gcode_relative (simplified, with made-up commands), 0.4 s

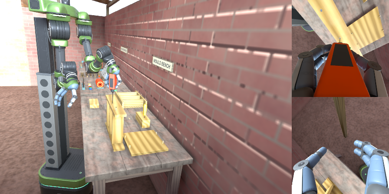R 262 -589 359, -14 -59 -80, -92 37 -11, 70, tips 0 -44 146, 12 42 147, -12 43 147. L 460 -275 394, 1 -1 -100, 96 -27 1, 35, tips 0 26 144, 12 -27 145, -12 -27 146. Base. Camera 723 -1503 745, -2 95 -31, 100 5 8

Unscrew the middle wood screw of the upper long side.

T1 G91 G1 X-1.2 Y0.5 Z0.6 A0.0 B0.0 C0.0 S69.8
T2 G91 G1 X-1.6 Y1.3 Z-6.4 A0.0 B-0.1 C0.2 S20.5
